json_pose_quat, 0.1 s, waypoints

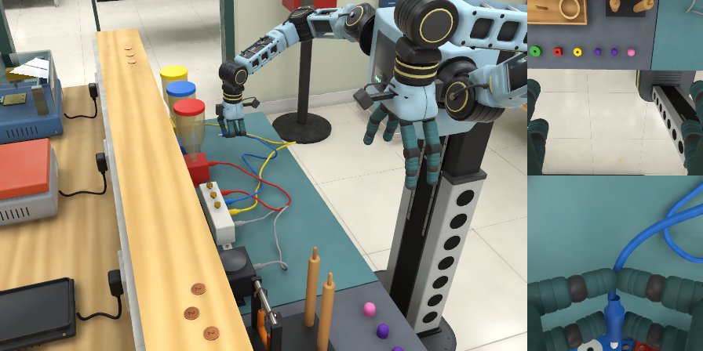R 427 -384 852, 6 1 -100, -9 100 1, 0, tips 19 -5 108, 19 8 109, -19 11 108, -19 -13 108. L 360 414 1257, 0 0 -100, 0 -100 0, 112, tips 19 66 131, 19 -66 131, -19 -66 131, -19 66 131. Base. Camera 780 987 1690, -26 -78 -57, -95 32 1
{"right": {"position": [0.427, -0.384, 0.852], "rotation": [0.031, -0.045, 0.998, 0.006], "gripper": 0.000, "thumb": [0.019, -0.005, 0.108], "index": [0.019, 0.008, 0.109], "middle": [-0.019, 0.011, 0.108], "ring": [-0.019, -0.013, 0.108]}, "left": {"position": [0.360, 0.414, 1.257], "rotation": [0.001, 1.000, 0.000, -0.001], "gripper": 0.112, "thumb": [0.019, 0.066, 0.131], "index": [0.019, -0.066, 0.131], "middle": [-0.019, -0.066, 0.131], "ring": [-0.019, 0.066, 0.131]}, "base": [0.000, 0.000, 0.000]}

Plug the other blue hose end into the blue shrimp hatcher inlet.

{"right": {"position": [0.460, -0.405, 0.816], "rotation": [0.037, -0.001, 0.999, 0.002], "gripper": 0.001, "thumb": [0.019, 0.010, 0.093], "index": [0.019, -0.015, 0.084], "middle": [-0.019, -0.010, 0.086], "ring": [-0.019, 0.010, 0.085]}}
